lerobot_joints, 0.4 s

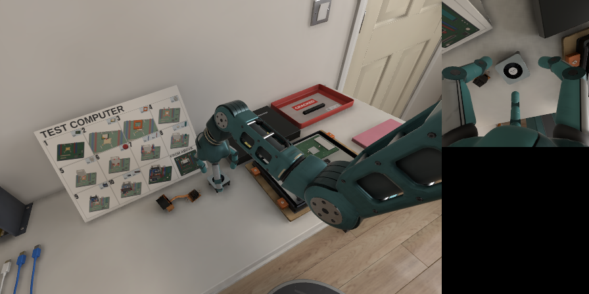R joints -63 16 91 16 -70 156, 265 416 50, 0 0 -100, -7 -100 0, 91, tips 0 -54 153, 47 27 153, -47 27 152. Torso joints 721. Base. Camera -113 183 559, 65 36 -67, 37 -92 -13
{"j1.pos": -62.5, "j2.pos": 16.3, "j3.pos": 90.9, "j4.pos": 15.8, "j5.pos": -70.4, "j6.pos": 156.3, "grip.pos": 62, "thumb_x.pos": 0.0, "thumb_y.pos": -54.2, "thumb_z.pos": 152.8, "index_x.pos": 46.5, "index_y.pos": 26.9, "index_z.pos": 152.6, "middle_x.pos": -46.5, "middle_y.pos": 26.9, "middle_z.pos": 152.4, "t1.pos": 721.0, "forward.pos": 0.0, "left.pos": 0.0, "turn_left.pos": 0.0}

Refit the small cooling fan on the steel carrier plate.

{"j1.pos": -62.5, "j2.pos": 15.9, "j3.pos": 89.1, "j4.pos": 16.1, "j5.pos": -68.2, "j6.pos": 155.6, "grip.pos": 56, "thumb_x.pos": 0.0, "thumb_y.pos": -48.2, "thumb_z.pos": 152.8, "index_x.pos": 41.0, "index_y.pos": 23.8, "index_z.pos": 152.6, "middle_x.pos": -41.0, "middle_y.pos": 23.9, "middle_z.pos": 152.4, "t1.pos": 721.0, "forward.pos": -0.2, "left.pos": 0.0, "turn_left.pos": 0.0}
